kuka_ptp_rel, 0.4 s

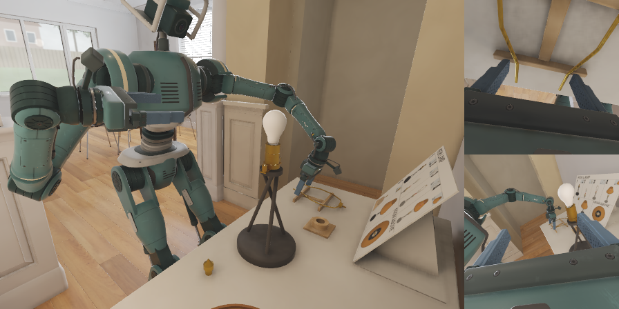R joints 5 41 28 118 -54 82 -33, 364 -253 409, 25 97 -7, 94 -25 -21, 110. L joints 79 43 -113 69 -79 74 23, 459 330 37, -30 1 -96, -1 -100 0, 100. Torso joints 375. Base. Camera 786 -558 473, -59 74 -31, 78 63 2

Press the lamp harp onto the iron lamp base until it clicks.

L: PTP_REL {A1 -0.09, A2 0.26, A3 -0.10, A4 0.54, A5 -0.43, A6 -0.69, A7 0.37}
L: GRIP(72.7)
